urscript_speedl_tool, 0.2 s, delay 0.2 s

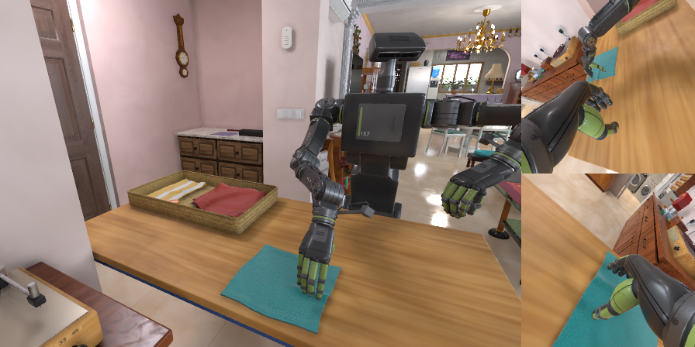R 147 457 538, -1 100 -1, -41 -1 -91, 90, tips 15 -6 124, 21 100 126, 4 99 125, -13 99 122, -27 96 106. L 511 298 602, -2 100 2, 100 2 -2, 36, tips 15 -21 124, 21 -72 125, 4 -72 125, -13 -72 122, -28 -74 109. Base. Camera 1295, 0 31 95, 100 1 0

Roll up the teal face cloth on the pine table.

speedl(in_tool([-0.089, -0.045, -0.023, -0.03, 0.08, 0.02]), a=5) # right
rq_move(73) # right
set_thumb([0.000, 0.060, 0.000]) # right
set_index([0.000, -0.055, 0.000]) # right
set_middle([0.000, -0.061, 0.000]) # right
set_ring([0.000, -0.061, 0.000]) # right
set_little([-0.001, -0.077, 0.025]) # right
speedl(in_tool([-0.008, -0.139, 0.051, 0.08, 0.04, -0.46]), a=5) # left
rq_move(161) # left
set_thumb([0.000, 0.000, 0.000]) # left
set_index([0.000, 0.000, 0.000]) # left
set_middle([0.000, 0.000, 0.000]) # left
set_ring([0.000, 0.000, 0.000]) # left
set_little([0.000, 0.000, 0.000]) # left
set_base([0.000, 0.000, 0.00])
